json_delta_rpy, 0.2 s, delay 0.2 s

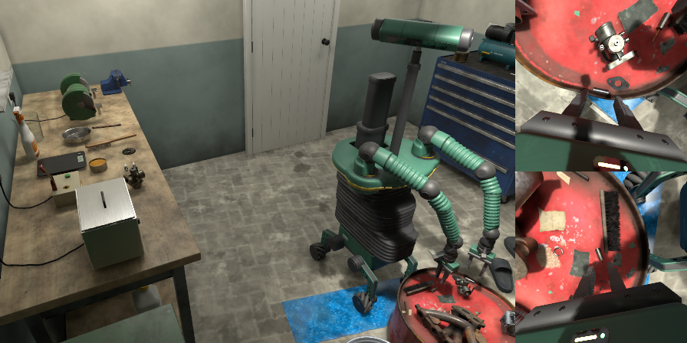R 461 54 92, 0 0 -100, -100 0 0, 27. L 503 261 93, 0 0 -100, -95 -31 0, 57. Base. Camera 1231 -1393 1621, -75 38 -55, 45 89 0

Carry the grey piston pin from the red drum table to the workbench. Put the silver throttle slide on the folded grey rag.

{"right": {"position": {"x": 0.3, "y": -0.1, "z": -11.5}}, "left": {"position": {"x": 0.3, "y": 0.2, "z": -11.8}}}
